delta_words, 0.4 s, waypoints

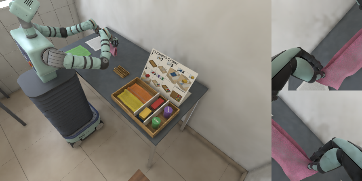R -191 887 1236, 0 100 0, 73 -1 69, 3, tips 13 26 105, 18 41 105, 4 41 106. L -311 887 1363, 0 100 0, -73 0 -69, 3, tips 13 -28 105, 18 -43 105, 5 -44 106. Base. Camera 1858, 0 78 62, 100 0 0

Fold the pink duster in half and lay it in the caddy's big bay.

R left 9 up 11 near 8 tipaway 0 close 3t504534484i497481490m500490494 L left 9 up 11 near 8 tipaway 0 close 3t503469485i497517491m499512493 B500500500
